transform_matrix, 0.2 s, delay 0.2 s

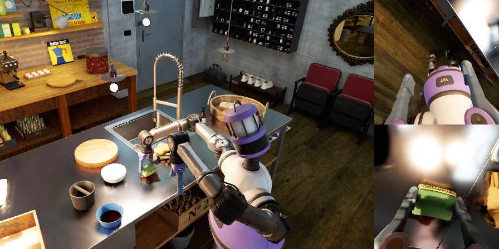R 419 -510 35, 0 0 -100, -86 -51 0, 73. L 377 -2 341, 0 0 -100, 0 -100 0, 100. Camera 650 917 1190, -27 -82 -51, -96 28 5
right matrix: 0.511 -0.860 0.000 0.419 -0.860 -0.511 -0.003 -0.510 0.003 0.002 -1.000 0.035; gripper: 0.073
left matrix: 1.000 0.003 0.000 0.377 0.003 -1.000 -0.002 -0.002 0.000 0.002 -1.000 0.341; gripper: 0.100

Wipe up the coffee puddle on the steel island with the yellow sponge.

right matrix: 0.511 -0.860 0.000 0.405 -0.860 -0.511 -0.003 -0.487 0.003 0.002 -1.000 0.023
